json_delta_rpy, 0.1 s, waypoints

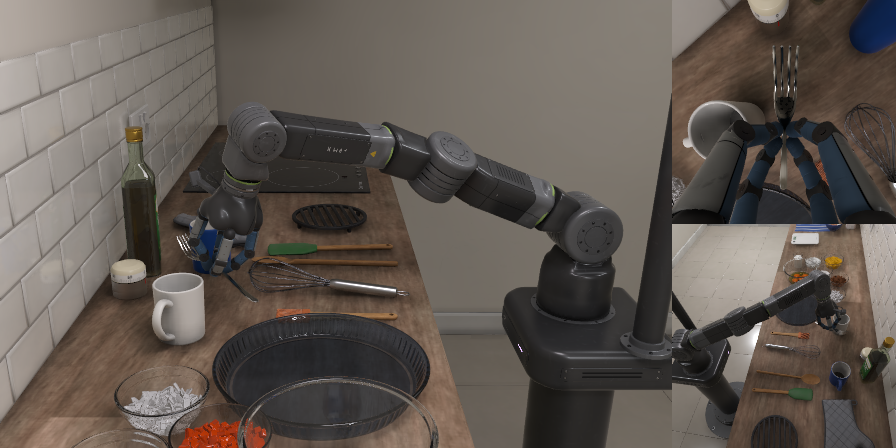R 702 188 101, 31 -17 -94, -94 -16 -29, 10, tips 0 -12 146, 13 1 146, 1 14 146, -13 -1 146. Camera 516 1296 563, -1 -94 -33, -100 1 1

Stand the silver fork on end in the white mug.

{"arm": {"position": {"x": 21.1, "y": 16.0, "z": 51.2}, "rotation": {"roll": -4.9, "pitch": -11.3, "yaw": 9.8}, "grip": 0.00, "thumb": {"thumb_x": 0.0, "thumb_y": 4.1, "thumb_z": -2.0}, "index": {"index_x": -6.0, "index_y": -3.2, "index_z": -2.8}, "middle": {"middle_x": -2.6, "middle_y": -5.1, "middle_z": -2.2}, "ring": {"ring_x": 5.3, "ring_y": 2.5, "ring_z": -2.3}}}
